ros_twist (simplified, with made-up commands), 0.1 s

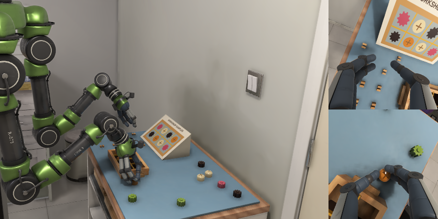R 481 -86 35, 31 -39 -87, -56 -81 17, 15, tips 0 -16 143, 12 11 144, -12 22 146. L 469 314 100, 43 10 -89, 51 -85 15, 32, tips 0 25 145, 12 -24 146, -12 -24 147. Base. Camera 441 -1228 683, 11 94 -31, 99 -10 5

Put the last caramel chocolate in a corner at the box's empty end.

right_twist: {linear: {x: 0.021, y: 0.091, z: 0.105}, angular: {x: 0.00, y: 0.00, z: 0.18}}
right_gripper: {position: 0.000}
right_thumb: {thumb_x: 0.000, thumb_y: 0.000, thumb_z: 0.000}
right_index: {index_x: 0.000, index_y: 0.000, index_z: 0.000}
right_middle: {middle_x: 0.000, middle_y: 0.000, middle_z: 0.000}
left_twist: {linear: {x: 0.000, y: 0.000, z: 0.000}, angular: {x: 0.00, y: 0.00, z: 0.00}}
left_gripper: {position: 0.032}
left_thumb: {thumb_x: 0.000, thumb_y: 0.000, thumb_z: 0.000}
left_index: {index_x: 0.000, index_y: 0.000, index_z: 0.000}
left_middle: {middle_x: 0.000, middle_y: 0.000, middle_z: 0.000}
cmd_vel: {linear: {x: 0.000, y: 0.000}, angular: {z: 0.00}}
